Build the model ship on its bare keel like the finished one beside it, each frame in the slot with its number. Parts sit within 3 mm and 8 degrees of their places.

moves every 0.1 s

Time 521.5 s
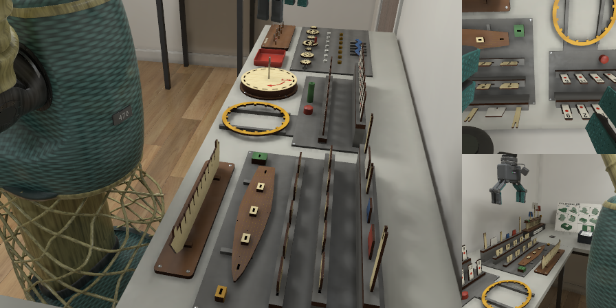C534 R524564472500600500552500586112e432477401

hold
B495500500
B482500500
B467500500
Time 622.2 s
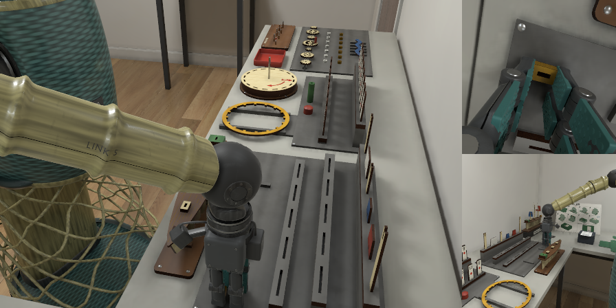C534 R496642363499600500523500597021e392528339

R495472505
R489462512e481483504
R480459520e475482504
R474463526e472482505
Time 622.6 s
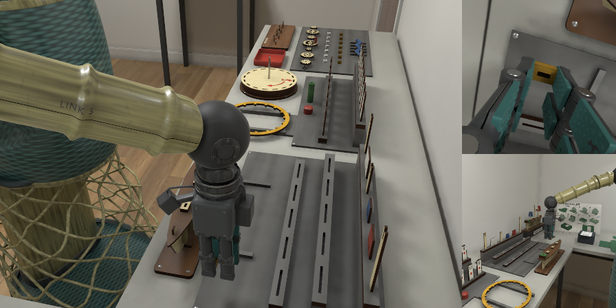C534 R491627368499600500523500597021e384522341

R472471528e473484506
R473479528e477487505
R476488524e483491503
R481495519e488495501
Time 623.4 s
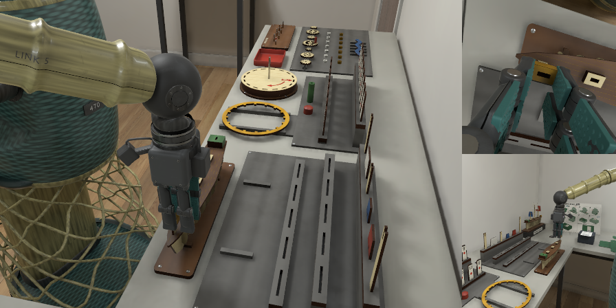C534 R476620383499600500523500597021e373516343

hold
hold
hold
R500500501
R500501501500500501500
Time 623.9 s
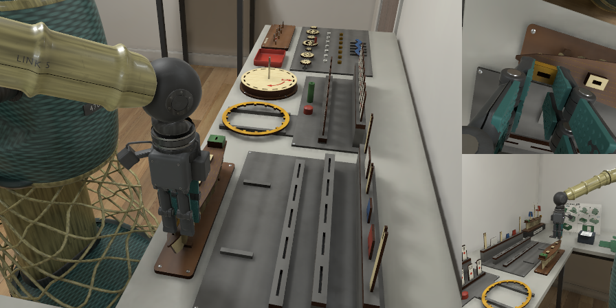C534 R476621383499600500523500597021e373516343

R500503500501500502500
R501504500
R500505500
R500505501
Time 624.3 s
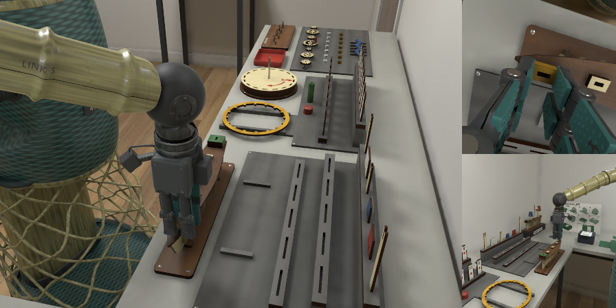C534 R476623383497600501523499597021e375517343

R500505501
R500505501
R500505500
R500504500
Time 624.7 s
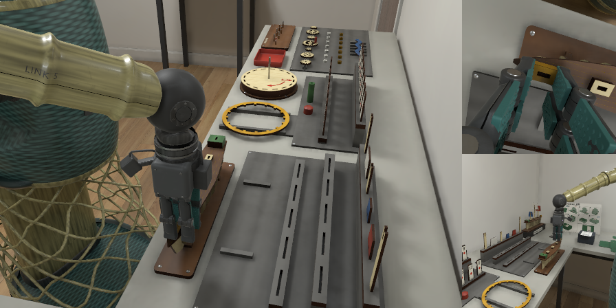C534 R476625383497600501523499597021e375517343

hold
R500502501
hold
hold
R500500500
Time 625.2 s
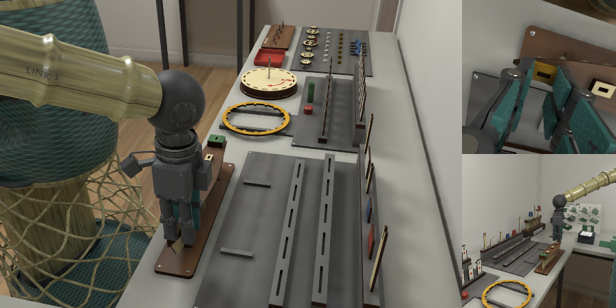C534 R476625383497600501523500597021e376517343

hold
hold
hold
R500500501500500500512
hold
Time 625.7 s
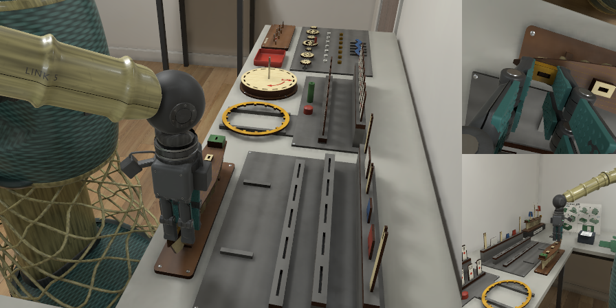C534 R476625383497600501523499597026e375517343

hold
hold
R501497500
R501491500
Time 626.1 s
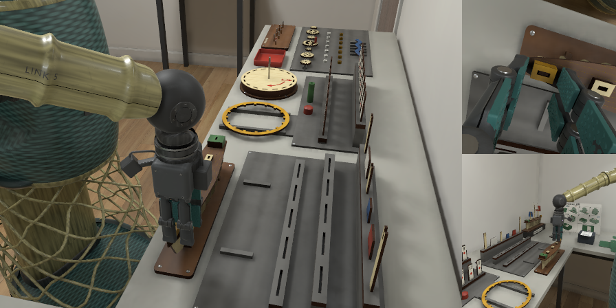C534 R476625383497600501523499597033e375517343

R504482499499502500489
R513471495499510500500e500489508
R525465490499519500500e507485512
R536465484500528500500e518482517
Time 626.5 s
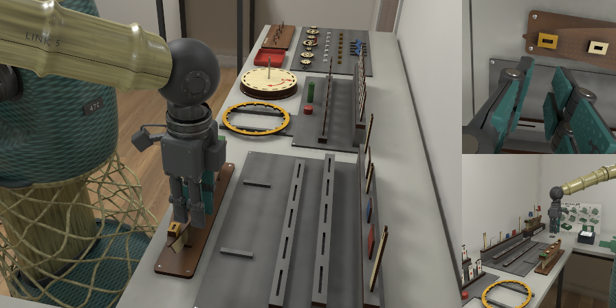C534 R484612379498600501542500591022e376512346

R544468481499535499500e527481521
R549471479499537499500e533482523
R550474478499537499500e537485524
R551477477499537499500e539489524
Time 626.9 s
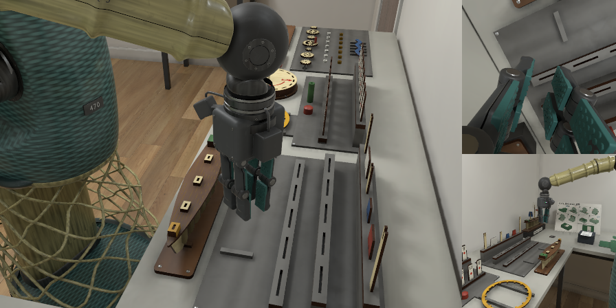C534 R505600370498600501584501554022e390505356

R551480478499537499500e542493524
R552482477499537499500e545497524
R553485477499537499500e547502524
R553489476499536499500e549508523
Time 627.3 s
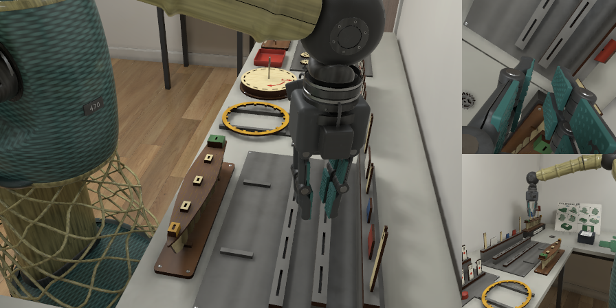C534 R528592359499600501600501501022e409504366

R551494477499530499500e548514519
R545501480499518499500e543519513
R535511484499507499500e535522506
R521522490499502499500e522519500
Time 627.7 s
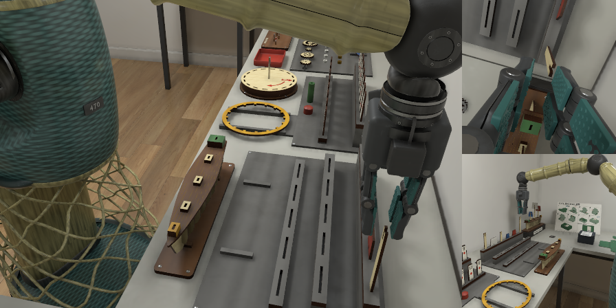C534 R545593352499600501597501478022e428512372

R510531495e512515496
R503540498e507514494
R500544500e506514493
R499539500e505512494
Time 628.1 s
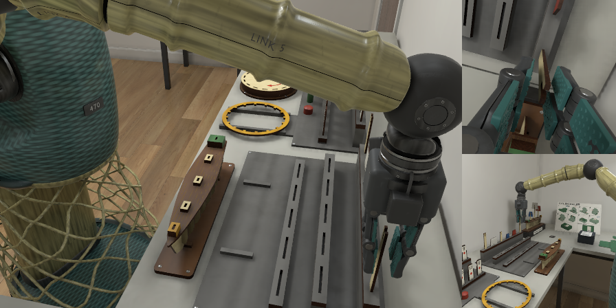C534 R547611351499600500597501477022e433519370

R499528500e504509495
R499518501e503506497
R500510500e502503498
Re501502499
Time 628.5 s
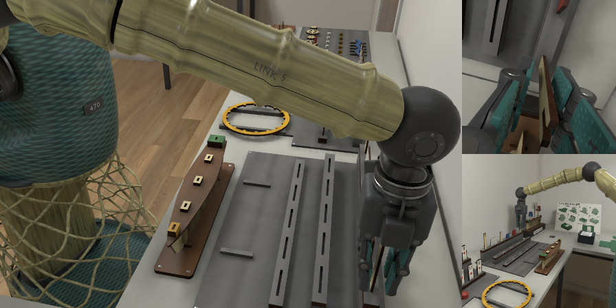C534 R547618351500600500597500477022e434521369

hold
hold
hold
R500500501500500500478
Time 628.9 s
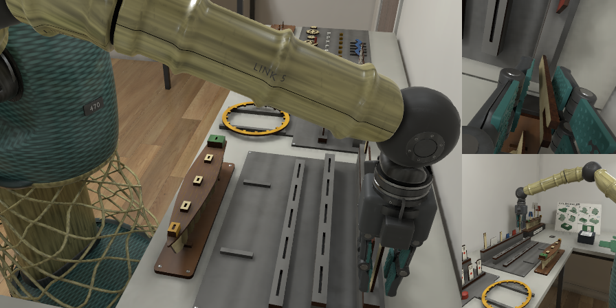C534 R547618351500600500597500477022e434522369

hold
hold
hold
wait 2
R500493500
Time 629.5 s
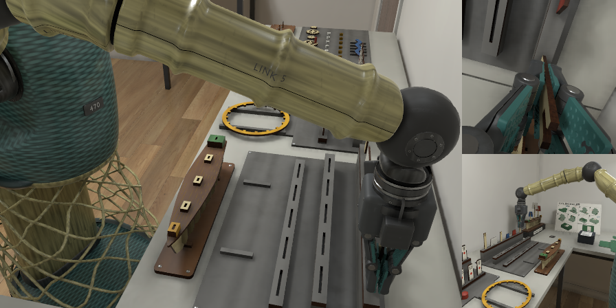C534 R547618351500600500597500477003e434522369

R500486500
R500477500
R499471502
R491470509e487483503
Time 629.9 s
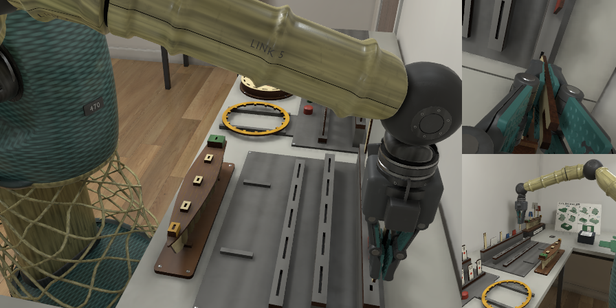C534 R547609351500600500597500477003e433518371

R482473517e480478502
R470478527e471471503
R461484537e465467505
R457490541500500501500e463468506
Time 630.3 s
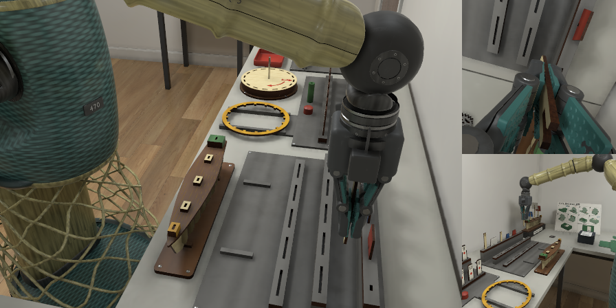C534 R535600362501600500597499477003e420505372

R456494541e464471507
R455498541e466473508
R455499542e467476508
R455501543e468478509
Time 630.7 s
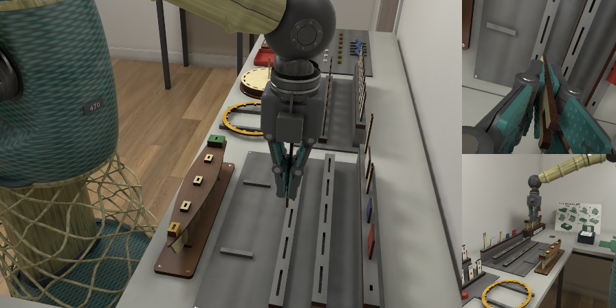C534 R516598380500600499597500477003e405493376

R455503543e470480510
R456505542e472481511
R456506541e474483512
R458508540e477485512
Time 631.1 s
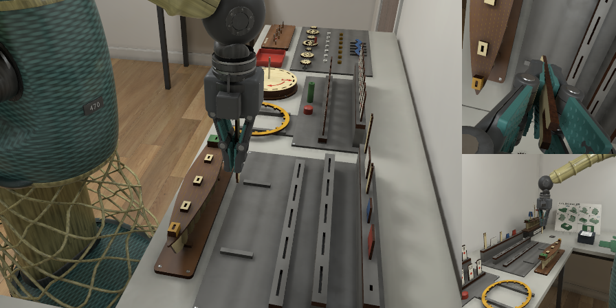C534 R496600398500600499597500477003e392484381

R460510538e480487512
R466513533e486490510
R474514525
R484515515
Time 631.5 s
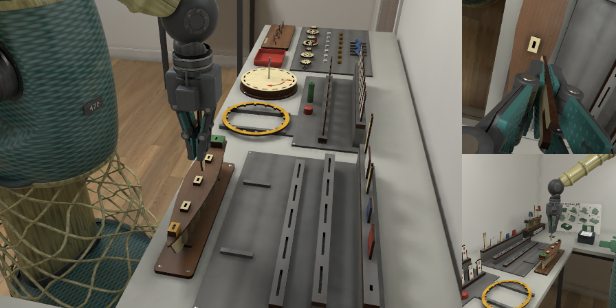C534 R481605412500600499597500477003e385479387

R493515508
R498512503
R500509501
hold
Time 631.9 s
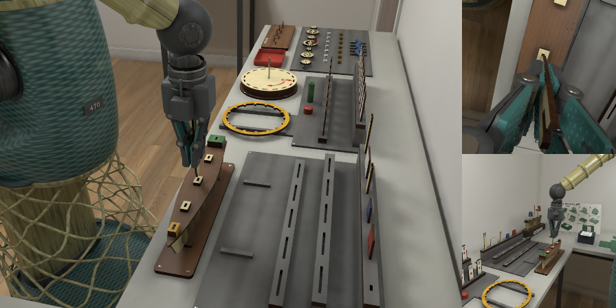C534 R479610414499600500597501477003e388479388

hold
hold
R500501500
R500503500
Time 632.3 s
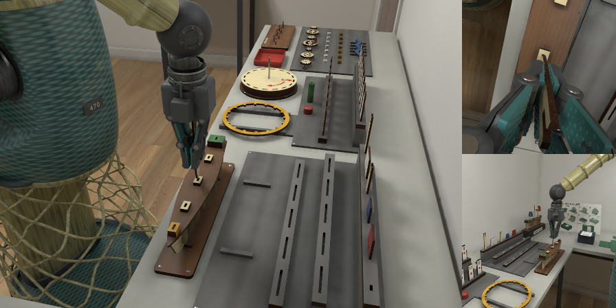C534 R479611414499600500597500477003e388479388

R501504500501500499500
R501504500
R500505500e503503496
R500506501e504503498
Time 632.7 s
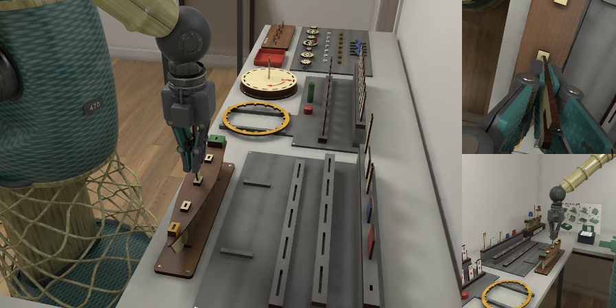C534 R479613414500600501597500477003e389480386

R500506501e504502500
R500505500
R500503500
hold
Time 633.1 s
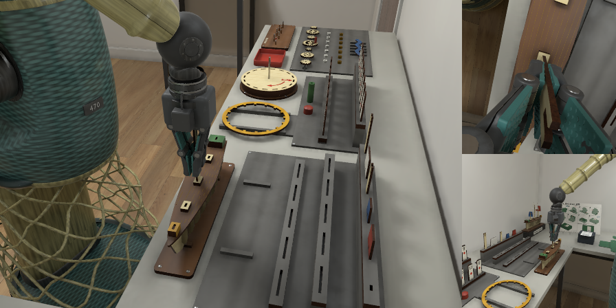C534 R479615414500600501597500477003e390481386

hold
R500500500500500500516
hold
hold
hold
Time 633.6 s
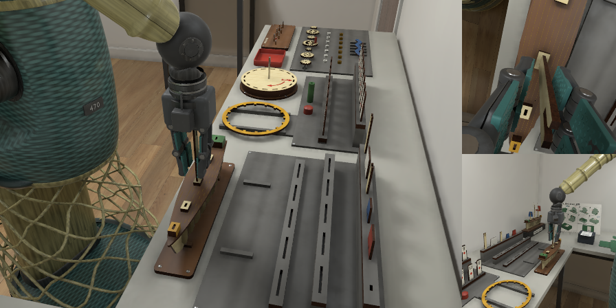C534 R479615414500600501597500477022e390481386

R500499501
R500493501
R500484500
R500471500e482495499
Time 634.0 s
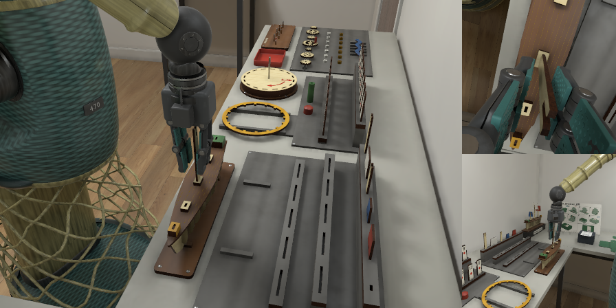C534 R479612414500600501597500477022e388480387

R500459500e476494499
R501453501e474494501
R504453502e479495503
R517458506e496496507
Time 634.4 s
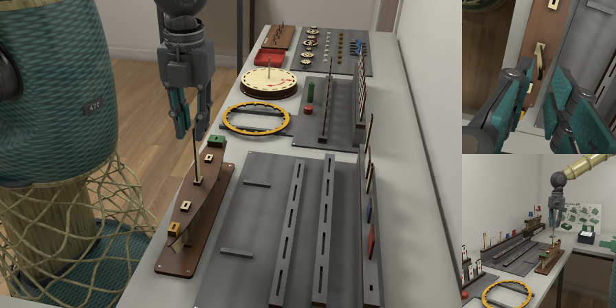C534 R480593414501600501597499477022e377477387

R531465509e515497511
R544476513e533500514
R552484516e544503516
R556491518e550506517
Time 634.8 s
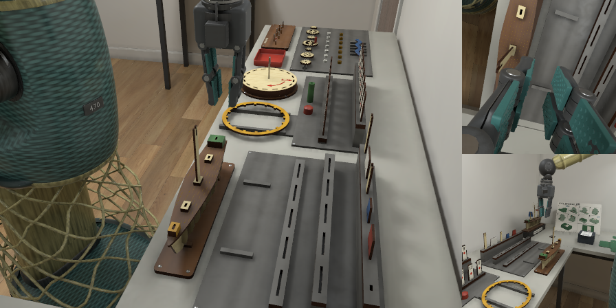C534 R497580419500600501597500477022e389477393

R557496518e552508518
R557501517e552511518
R557504518e552515518
R557508518e552518518
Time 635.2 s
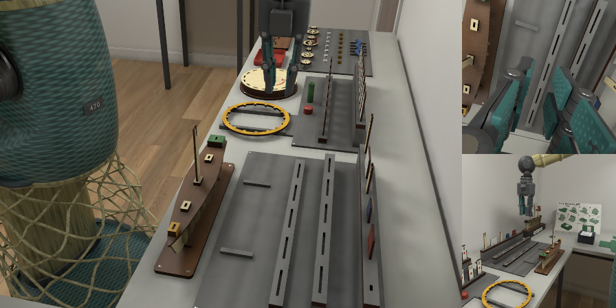C534 R522580427499600501597501477022e411482400

R557510517e552521519
R556513517e551524519
R555517517e550527519
R554522517e549530520
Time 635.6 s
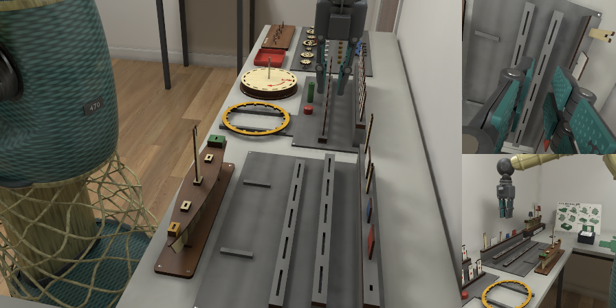C534 R546585434499600501597501477022e434492409

R551526516e548534519
R545533514e543534517
R537540511e537533513
R523544507e527527507
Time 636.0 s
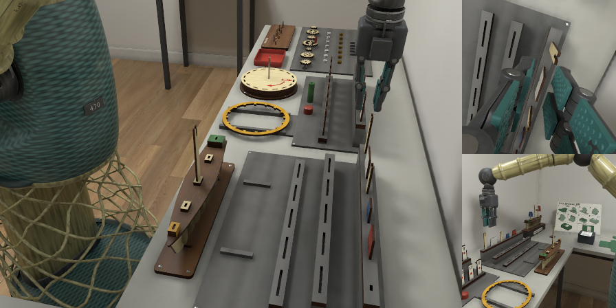C534 R566598440499600501597501477022e452507416

R510544504e517519502
R502538501e511513499
R499531500e508510498
R500521500e505507499
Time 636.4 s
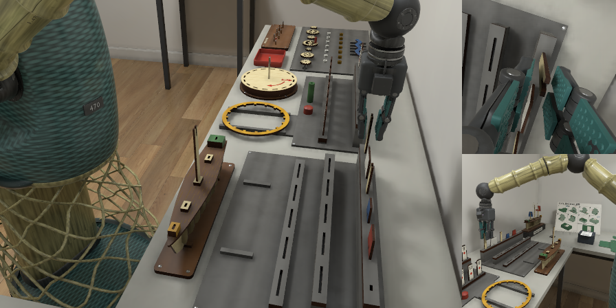C534 R568615441500600501597500477022e458514416

R500512500e503504499
R500505500e502502500
Re501501500
hold
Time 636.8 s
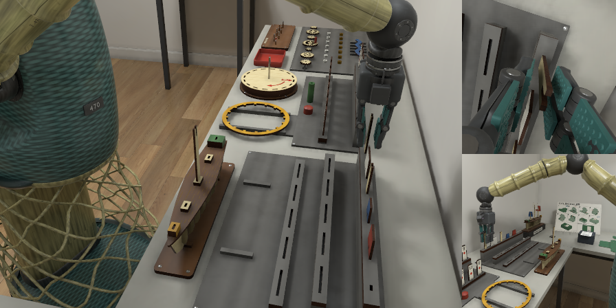C534 R568618441500600501597500477022e459515416

hold
R499500501500500500478
hold
R500500500
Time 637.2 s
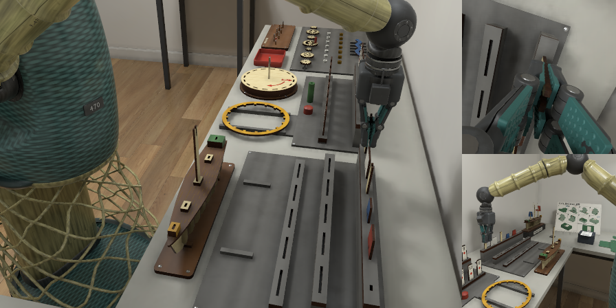C534 R568618441500600501597500477003e459515416

hold
hold
hold
R500493500
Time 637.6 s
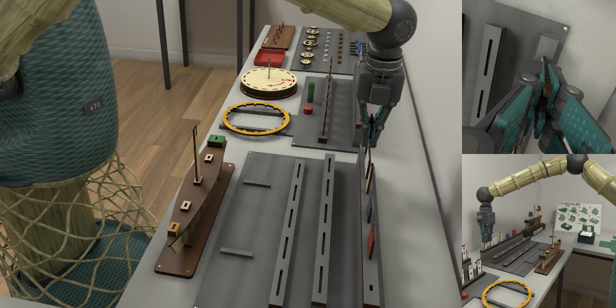C534 R568618441500600501597500477003e459515416

R500486500
R500477500
R498472500e493490500
R490472496e487485495
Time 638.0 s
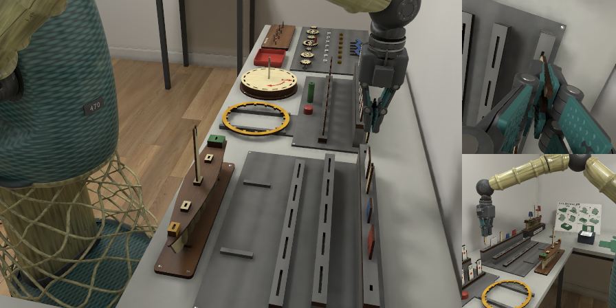C534 R568608441500600501597500477003e456511416

R480475490e479480490
R465480483e470474483
R454483477e461470477
R448488474500501501500e457470475
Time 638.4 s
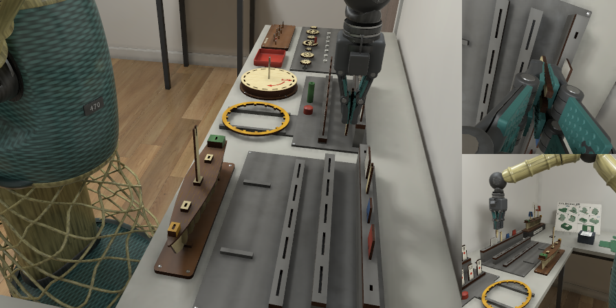C534 R551599432501600501597499477003e443500409

R446493473e456474475
R446497473e456477475
R446498474e455480476
R445499473e455483477
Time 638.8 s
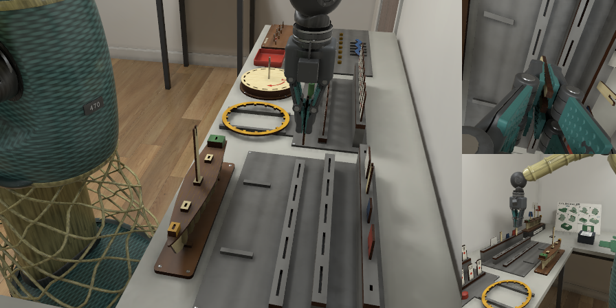C534 R528598421501600501597499477003e423489399

R445501473e454486478
R446502473e454488479
R446504473e455490479
R446505474e454492480
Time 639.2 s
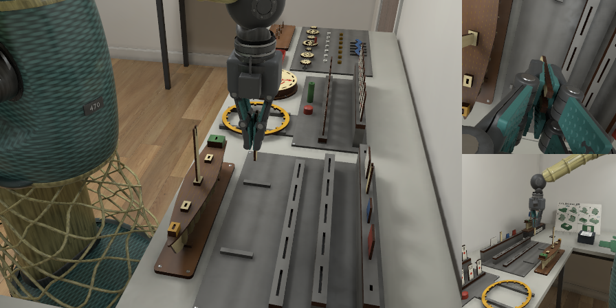C534 R504599409501600501597500477003e403484389

R447507474e454494481
R448509475e456497482
R452510476e460499484
R460512480e467501487
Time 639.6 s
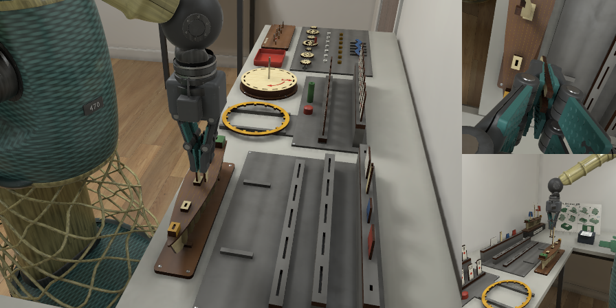C534 R482603399501600501597500477003e383482381

R469513484
R481514490
R491513496
R497512499
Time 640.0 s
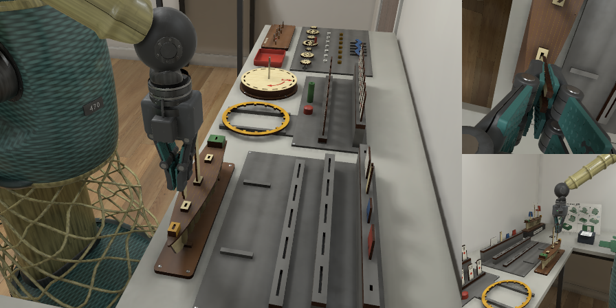C534 R475609395500600501597500477003e377483378

R500508500
R500504500
hold
hold
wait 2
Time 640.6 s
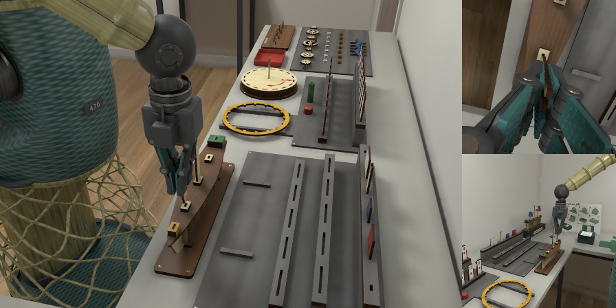C534 R475611395500600501597500477003e378483378

R501502501500499500500
R501505501
R500506500e503503496
R500505500
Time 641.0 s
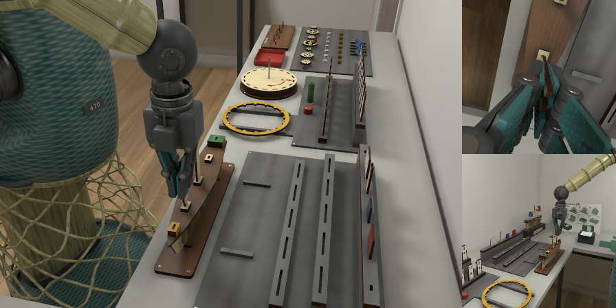C534 R475612395500600501597500478003e379483377

R500505500
R500505501
R500504501
R500503501
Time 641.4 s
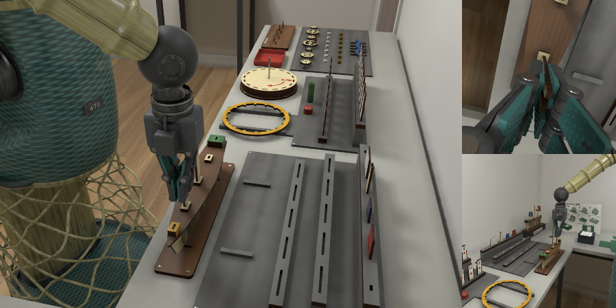C534 R475615395500600501597500477003e380484377

hold
R500500500
hold
hold
R500500501500500500516
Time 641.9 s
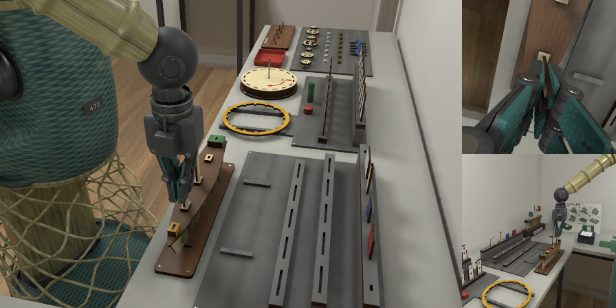C534 R475615395500600501597500477003e381484377

hold
R500499500
hold
R500496500
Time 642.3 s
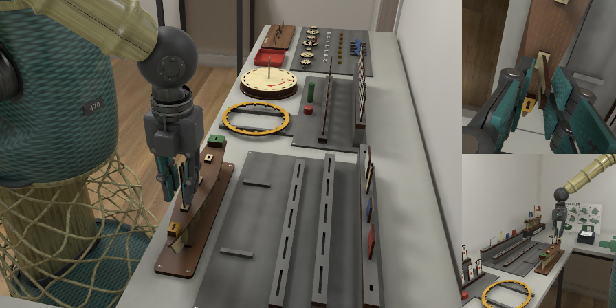C534 R475615395500600501597500477022e381484377

R500490501
R500478501e486497500
R500465500e479496501
R505459500e482495504
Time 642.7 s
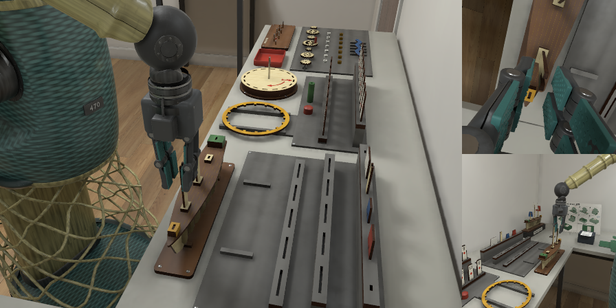C534 R475605395500600501597500477022e375482378

R513460503e493495506
R528467504e511496508
R543476506e531499510
R554487508e545503510
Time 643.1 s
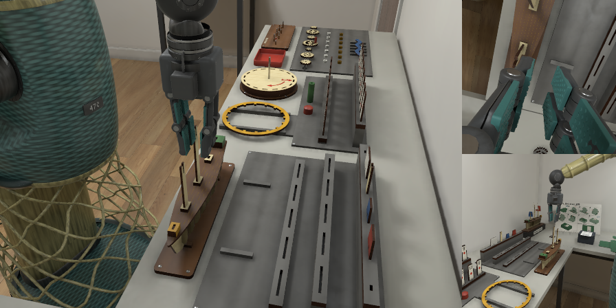C534 R483592396500600501597500477022e379481381

R559495509e552507510
R559501508e554510511
R559505508e554513511
R559509509e554516511
